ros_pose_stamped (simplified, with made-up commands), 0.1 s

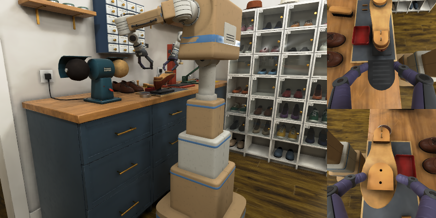R 432 -215 1083, 1 58 -82, 100 -1 0, 56, tips 0 -37 136, 0 36 136. L 430 41 1108, 0 -57 -82, -100 -1 0, 47, tips 0 31 146, 0 -32 146. Base. Camera -510 1153 1135, 57 -79 -22, -81 -59 0
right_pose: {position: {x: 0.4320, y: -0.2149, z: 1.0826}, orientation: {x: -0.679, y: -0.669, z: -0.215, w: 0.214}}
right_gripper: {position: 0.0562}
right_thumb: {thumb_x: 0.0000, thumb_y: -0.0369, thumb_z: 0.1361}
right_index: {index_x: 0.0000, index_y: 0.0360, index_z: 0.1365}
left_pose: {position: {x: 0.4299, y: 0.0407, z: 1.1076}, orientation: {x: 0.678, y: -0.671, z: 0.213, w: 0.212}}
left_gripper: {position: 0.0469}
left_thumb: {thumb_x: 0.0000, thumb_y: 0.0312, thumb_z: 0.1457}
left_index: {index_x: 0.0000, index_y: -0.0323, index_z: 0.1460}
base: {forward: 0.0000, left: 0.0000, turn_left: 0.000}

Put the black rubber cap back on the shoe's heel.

right_pose: {position: {x: 0.4318, y: -0.2152, z: 1.0739}, orientation: {x: -0.679, y: -0.669, z: -0.215, w: 0.213}}
right_gripper: {position: 0.0565}
right_thumb: {thumb_x: 0.0000, thumb_y: -0.0370, thumb_z: 0.1359}
right_index: {index_x: 0.0000, index_y: 0.0367, index_z: 0.1362}
left_pose: {position: {x: 0.4299, y: 0.0407, z: 1.1077}, orientation: {x: 0.678, y: -0.671, z: 0.214, w: 0.212}}
left_gripper: {position: 0.0324}
left_thumb: {thumb_x: 0.0000, thumb_y: 0.0011, thumb_z: 0.1347}
left_index: {index_x: 0.0000, index_y: 0.0126, index_z: 0.1251}
base: {forward: 0.0001, left: 0.0000, turn_left: 0.000}
